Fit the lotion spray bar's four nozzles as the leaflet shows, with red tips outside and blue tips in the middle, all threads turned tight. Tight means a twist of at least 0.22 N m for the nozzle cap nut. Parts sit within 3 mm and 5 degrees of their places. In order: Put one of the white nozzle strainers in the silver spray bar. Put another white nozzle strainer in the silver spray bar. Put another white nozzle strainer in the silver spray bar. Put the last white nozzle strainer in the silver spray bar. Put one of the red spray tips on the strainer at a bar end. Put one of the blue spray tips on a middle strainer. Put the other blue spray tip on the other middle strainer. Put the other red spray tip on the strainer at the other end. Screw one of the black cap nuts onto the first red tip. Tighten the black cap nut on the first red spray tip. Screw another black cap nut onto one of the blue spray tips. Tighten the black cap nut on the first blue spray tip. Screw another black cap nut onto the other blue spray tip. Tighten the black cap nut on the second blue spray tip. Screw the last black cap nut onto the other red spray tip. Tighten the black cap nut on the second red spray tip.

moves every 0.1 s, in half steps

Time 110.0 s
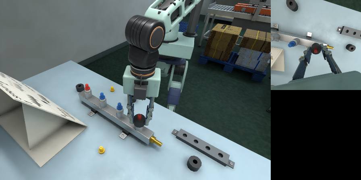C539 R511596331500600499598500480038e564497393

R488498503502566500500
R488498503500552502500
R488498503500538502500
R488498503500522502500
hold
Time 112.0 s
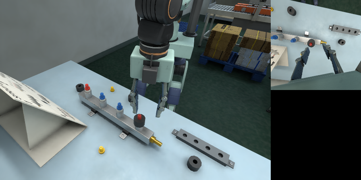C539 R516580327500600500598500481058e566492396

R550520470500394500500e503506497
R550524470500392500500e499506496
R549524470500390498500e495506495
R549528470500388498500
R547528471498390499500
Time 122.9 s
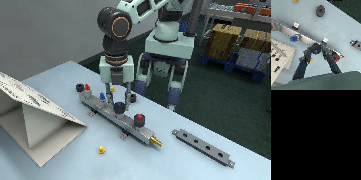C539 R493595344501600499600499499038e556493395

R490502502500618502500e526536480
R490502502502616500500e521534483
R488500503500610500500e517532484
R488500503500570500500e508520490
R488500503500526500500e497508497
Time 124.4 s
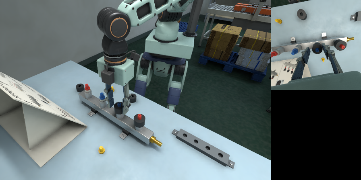C539 R491595345500600500592500461052e560498392

R500500500500386500500
R501500498500384500500
R502500500500386500500e478478513
R500500500500386498500
R500500500500386500500
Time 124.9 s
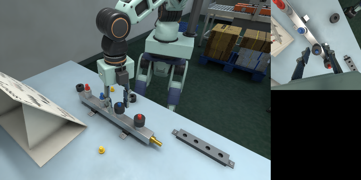C539 R491595344500600500578500563052e554491396

R500498500500384500500
R502500500502386500500
R500500500500388500500e476484512
R502500500500388500500
R502500500500386500500
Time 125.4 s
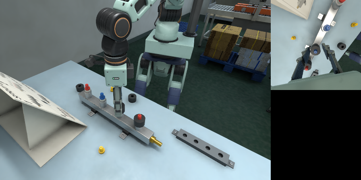C539 R492595344499600500481500598052e546486400

R500500500500384498500
R500500500500386498500
R502500500500386500500
R502500500500388500500e476490512
R500500500500386500500
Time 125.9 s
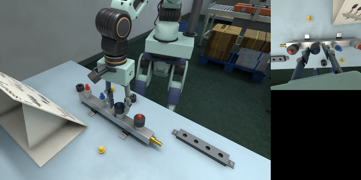C539 R491595344500600500405500530052e538482404

R500500500500386500500
R500500500500386500500
R502500500500386500500
R502498500500386500500
R502498500500386498500e475496514
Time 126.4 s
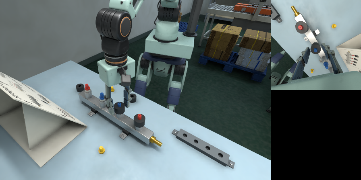C539 R492595344500600500429500430052e530479409

R500500500500384498500
R500502500500388500500
R500500500498388500500
R502500500498388499500
R500500500500388500500
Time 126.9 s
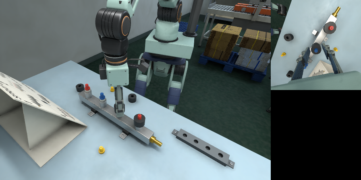C539 R491595344500600500528500404052e521479413

R500500500500386500500
R502500500498392500460e476502512
R500500500498434499460
R500500500500478500460
R500500500500498500460
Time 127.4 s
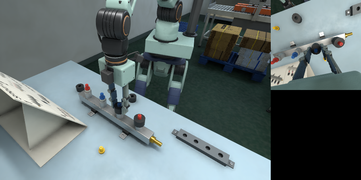C539 R492595344500600500579500438039e516480415

R500500500500500500490
R500500500500500500490
R500500500500508500490
R500500500500548500500
R498502500502592500500
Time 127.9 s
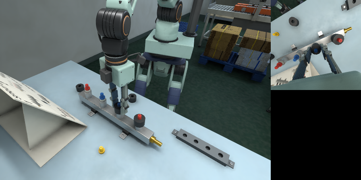C539 R492595344500600500562500421038e517479415

R498502500502612500500
R499502502502616500500
R499502502502616500500
R497502503502614500500
R497502503502612500500e537504481
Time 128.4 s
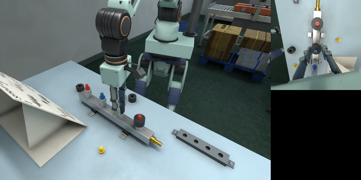C539 R492595344500600499460499409038e525479411

R497502503502612501500
R497502503504616501500
R497502503504616499500
R495502503502614500500
R495502503502614500500
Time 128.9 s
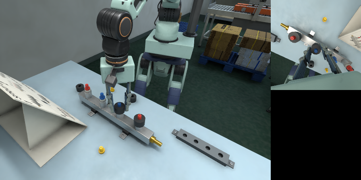C539 R492595344499600499400499493038e534480407

R495502503502614500500
R495502505501612498500
R495500505501612498500
R495500505502614500500e530516481
R495500505500614500500
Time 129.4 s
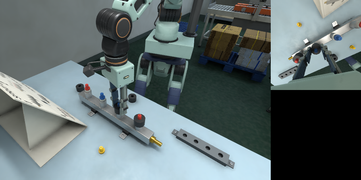C539 R492595344500600500447500584038e542483402

R495500505500614500500
R493500504500614500500
R493500504500616500500
R493500504500612502500e533522482
R493500504500612502500e534524480
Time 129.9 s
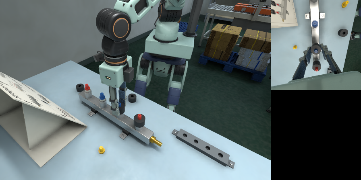C539 R492595344501600499539500592038e549488398

R493500504502614501500
R493500504502614501500
R491500504502616501500
R491500504502610501500
R491500504502568501500
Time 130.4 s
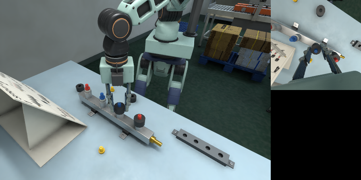C539 R493595344500600499600500505038e557494394

R491500504502524501500
hold
hold
R491500504500546500500e510516491
R491500504500594500500
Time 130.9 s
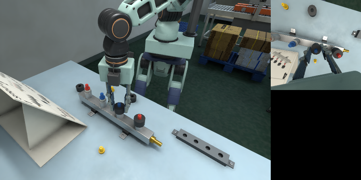C539 R493595344500600500599499487038e559496393

R489500505500614502500
R488498503500608500500
R488498503500566500500
hold
hold
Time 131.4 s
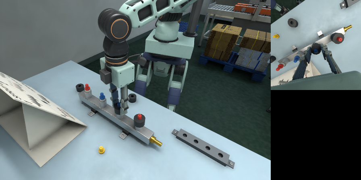C539 R493596344501600500565500424038e562501391

R489498505500500502500
hold
R489498505500500502513
hold
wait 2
R500502500500490500500
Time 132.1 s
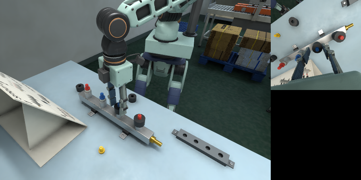C539 R491595344500600500565500424052e561501391

R500502500500450500500e495494503
R500500500500408500500
R502500501500386500500
R500500502500382500500
R500500500500384500500
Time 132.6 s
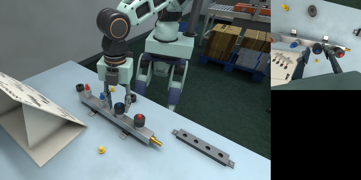C539 R491596345500600500600500494052e557495393

R501500498500382500500e478478513
R502500500500384500500
R502500500502384500500
R500498500500382500500
R500500500500382500500
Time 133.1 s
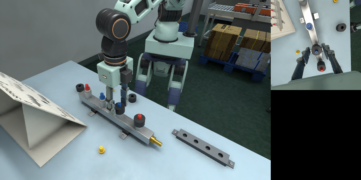C539 R491596344500600500549500587052e550489398

R500500500500384500500e475482514
R502500500500384500500
R502500500500384500500
R502500500500382500500
R500500500500384500500
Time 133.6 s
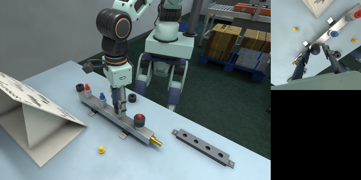C539 R492595344500600500455500589052e542484402

R500498500500384500500e472490513
R500500500500386500500
R502500500500382500500
R500500500502384500500
R500500500500384500500
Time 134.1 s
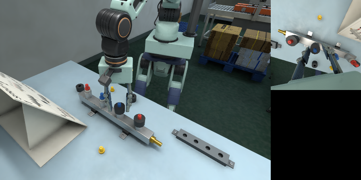C539 R491595345499600500401499489052e534481406

R502500500500382498500
R502498500500384498500e472496513
R502500500500384500500
R502500500500382500500
R500500500500384500500
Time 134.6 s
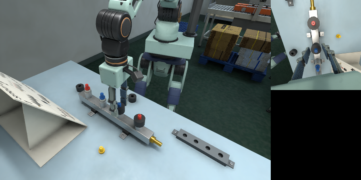C539 R492595344500600500456500410052e526479410

R500500500498386499500
R502500500498384499500
R500500500498382500500
R500500500500382500500e474502512
R502500500500390500460
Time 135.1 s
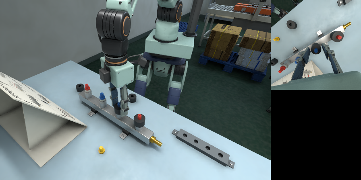C539 R491595344500600500568500427052e517480414

R502500500500430500460
R500500500500476498460
R500500500500498498460
R500500500498502500490
R500500500498502500490
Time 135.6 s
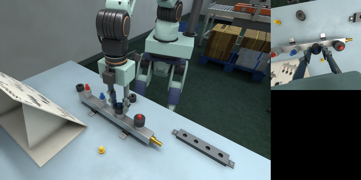C539 R492595344500600500587500451039e515480415

R500500500500500500490
hold
hold
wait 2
R500500500500548500500
R498500500502594500500
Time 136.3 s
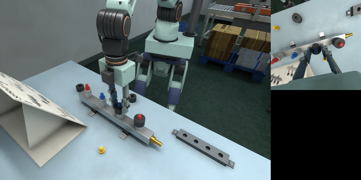C539 R492595344500600500579500439039e516480415

R498500500502612500500
R498500500502612500500
R496500501502612500500
R496500501502614501500
R497500503502612501500
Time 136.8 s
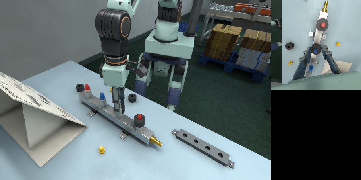C539 R492595344501600499476499403039e523479412

R497500503502612501500
R495500503502612501500
R495500503504612499500
R495500505504614499500
R495500505504612499500
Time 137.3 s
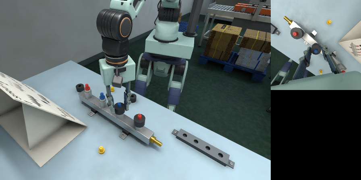C539 R492595344500600499404499473039e531480408

R495500505504612499500
R495500505504612499500
R495500505501614498500e532514480
R495500505501614498500
R495500505502612500500
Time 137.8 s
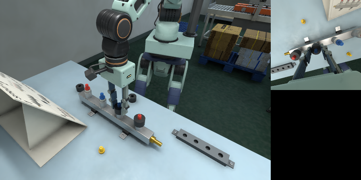C539 R492596344500600500429500571039e540483403

R495500505502612500500
R495500505500614500500
R495500505500612500500
R495500505500610500500
R495500505500614502500
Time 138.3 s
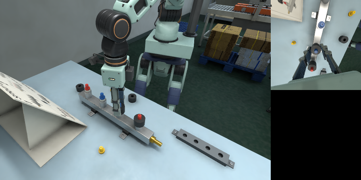C539 R492596344501600500527500596039e547486399

R495500503500612502500e533522482
R495500503500614502500
R493500504502612501500
R492500502502612501500
R492500502502612501500
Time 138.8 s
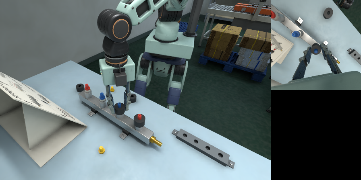C539 R493596344500600500597500523039e554492395

R492498502500612502500e526530482
R490498502500602500500e523530482
R490498502500590500500
R488498503500578502500
R488498503500570502500
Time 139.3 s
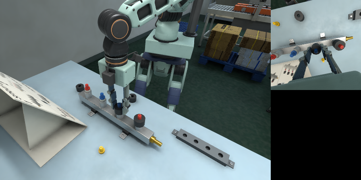C539 R493596344501600500582499443039e560498392

R488500503500556502500
R489500505500542502500
R489500505500526502500
hold
hold
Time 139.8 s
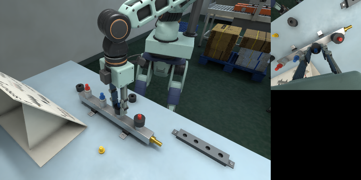C539 R493596344501600499567499425039e561500391

R491500506502506501515
hold
hold
hold
R500498500
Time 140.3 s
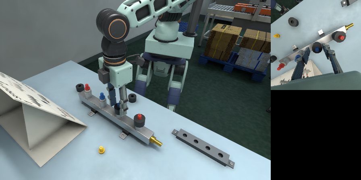C539 R491596344500600500565500424054e561500391

R500484500
R500470500
R502458500500498500500
R502452501500492500500
R502458510500474500500
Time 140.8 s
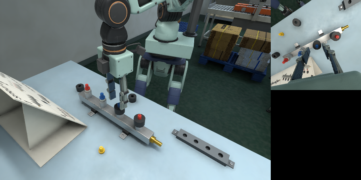C539 R492586345500600500569500427054e561496393

R506472519500454500504e506472519
R511492530500430500500
R515506538500410500500
R513514540502398500500
R513518540502390500500
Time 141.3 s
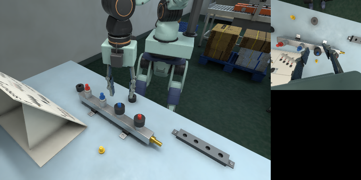C539 R494585353500600500599500486058e561486400

R513518538502390500500
R513518538500390500500e487464532
R515520538500388500500
R515520538500388500500
R513520538502388500500
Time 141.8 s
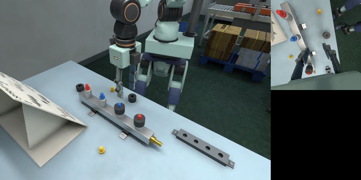C539 R498591363500600499561500579058e556475410

R513520538502388500500
R513522536500388500500
R513520536500390500500
R513522536500390500500
R513524536502390500500
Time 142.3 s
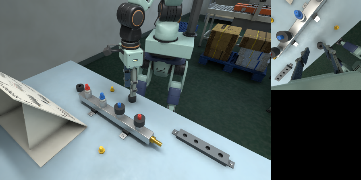C539 R501598374500600500452500588058e547468419

R512524534502402500500
R511526530500420500500e480494513
R507524523500442500500e486500503
R505518511500466500500
R501510504500484500500
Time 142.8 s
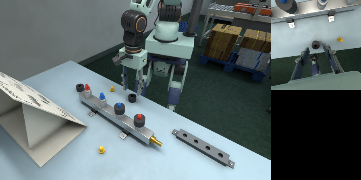C539 R503603380500600500413500549058e542467421

R500504502
hold
hold
hold
R500512498
R500526498
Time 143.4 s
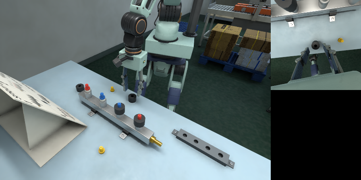C539 R503606380500600500412500547058e542467421

R501540498
R502548500
R500540500500500500500
R500524500
R500512500
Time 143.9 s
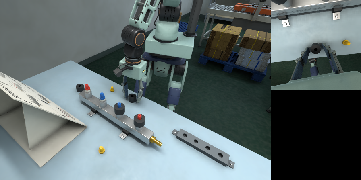C539 R503615380500600500412500547058e538473414

R500502500
hold
hold
R500500500500500500460
R500500500500500500460
R500500500500500500460
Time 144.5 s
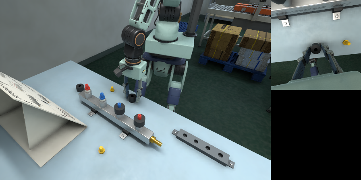C539 R503615380500600500412500547040e538473414

R500500500500500500460
R500500500500500500490
R500500500500500500490
R500498500500500500490
R500484498
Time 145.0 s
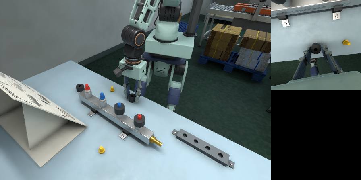C539 R503615380500600500412500547038e538473414

R497470497
R492458492500496500500
R482452486500488500500
R477452483502468500500
R475456481502444500500
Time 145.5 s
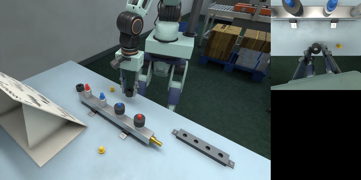C539 R499603377500600500405500531038e539468420

R475460479500416498500
R472460478500398498500e474492520
R472460478500392500500e477494518
R474460475498388500500e474496518
R474462475498390500500e471496517
